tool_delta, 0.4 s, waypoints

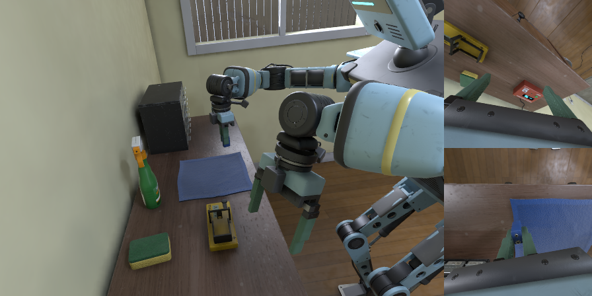R -31 449 882, 0 100 0, 34 1 -94, 17. L 61 362 353, -29 94 -17, 49 -1 -87, 110. Camera 528, -4 48 88, 100 9 0

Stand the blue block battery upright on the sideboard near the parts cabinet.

R522357507500500511483 L500500500500500500500
